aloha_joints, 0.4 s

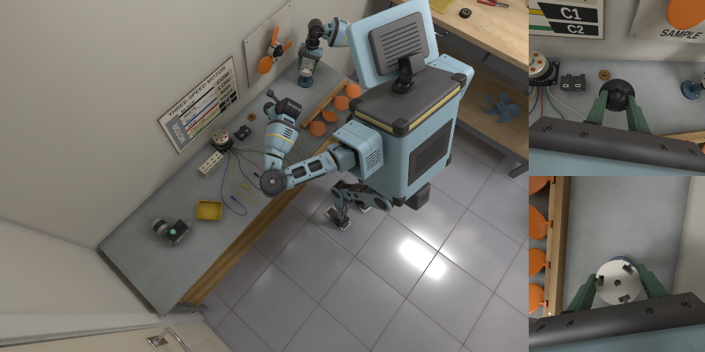R joints 103 7 -68 58 -92 94 -69, 581 1 102, -16 30 -94, 88 48 0, 67. L joints 88 78 -54 137 -118 77 55, 466 324 183, 65 -5 -76, -7 -100 0, 32. Torso joints 431. Base. Camera -203 843 1406, 32 -22 -92, -62 -78 -3
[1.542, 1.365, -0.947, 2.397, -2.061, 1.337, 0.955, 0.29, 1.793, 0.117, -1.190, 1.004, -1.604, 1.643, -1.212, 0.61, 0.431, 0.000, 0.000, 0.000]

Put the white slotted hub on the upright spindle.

[1.542, 1.364, -0.947, 2.397, -2.062, 1.338, 0.955, 0.00, 1.766, 0.119, -1.203, 0.999, -1.618, 1.616, -1.228, 0.52, 0.431, 0.000, 0.000, 0.000]
